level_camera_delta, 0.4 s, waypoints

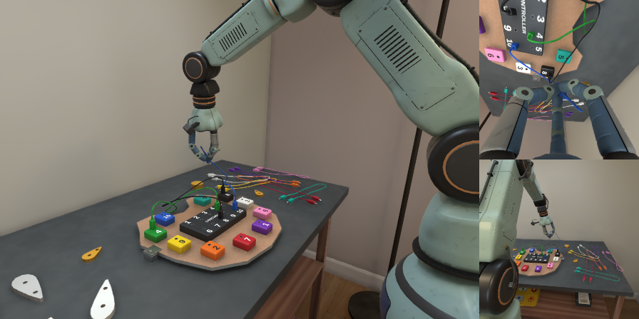R -87 211 780, 3 98 20, -63 -13 76, 2, tips 0 -7 143, 10 1 144, -10 2 144. Base. Camera 1143, 1 27 96, 100 -3 0

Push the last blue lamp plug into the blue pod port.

R429506458521516522519t500513492i466490473m533489474
